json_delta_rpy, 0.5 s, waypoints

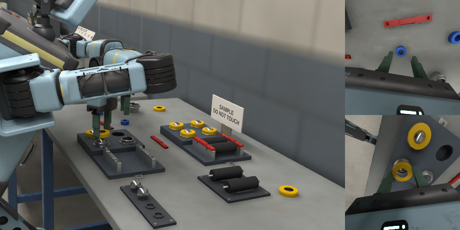R 302 -28 80, -1 -1 -100, 67 74 -1, 52. L 444 276 58, -1 0 -100, -1 100 0, 49. Base. Camera 53 -1455 564, 31 91 -28, 95 -31 6

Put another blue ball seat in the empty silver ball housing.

{"right": {"position": {"x": 0.3, "y": -2.3, "z": -14.0}, "rotation": {"roll": 0.1, "pitch": 0.0, "yaw": 0.0}, "grip": 0.39}, "left": {"position": {"x": 0.9, "y": -5.5, "z": -24.4}, "rotation": {"roll": -0.1, "pitch": 0.0, "yaw": 0.1}}}
